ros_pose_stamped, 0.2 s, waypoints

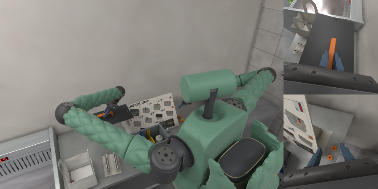R 652 -519 159, 54 20 -81, 33 -95 -2, 58. L 816 134 315, 17 62 -77, 96 -27 -1, 16. Base. Camera -332 631 1304, 66 -49 -56, -63 -78 -6
right_pose: {position: {x: 0.6520, y: -0.5192, z: 0.1590}, orientation: {x: -0.940, y: -0.155, z: -0.299, w: 0.058}}
right_gripper: {position: 0.0575}
left_pose: {position: {x: 0.8161, y: 0.1337, z: 0.3154}, orientation: {x: -0.751, y: -0.566, z: -0.270, w: 0.207}}
left_gripper: {position: 0.0158}
base: {forward: 0.0000, left: 0.0000, turn_left: 0.000}

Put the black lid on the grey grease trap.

right_pose: {position: {x: 0.6521, y: -0.5209, z: 0.1100}, orientation: {x: -0.940, y: -0.163, z: -0.295, w: 0.058}}
left_pose: {position: {x: 0.7661, y: 0.1002, z: 0.3159}, orientation: {x: -0.752, y: -0.566, z: -0.267, w: 0.209}}
left_gripper: {position: 0.0004}
